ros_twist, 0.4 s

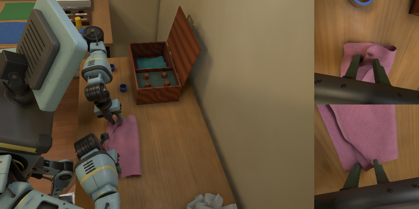R 395 -125 30, 37 -4 -93, 92 -11 37, 32. L 426 130 30, 36 -4 -93, 92 -12 36, 32. Base. Camera 413 -596 959, 18 64 -74, 98 -19 7

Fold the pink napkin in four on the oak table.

right_twist: {linear: {x: -0.007, y: 0.001, z: -0.001}, angular: {x: 0.01, y: 0.09, z: 0.00}}
right_gripper: {position: 0.032}
left_twist: {linear: {x: -0.009, y: 0.001, z: 0.000}, angular: {x: 0.01, y: 0.08, z: 0.00}}
left_gripper: {position: 0.032}
cmd_vel: {linear: {x: 0.000, y: 0.000}, angular: {z: 0.000}}
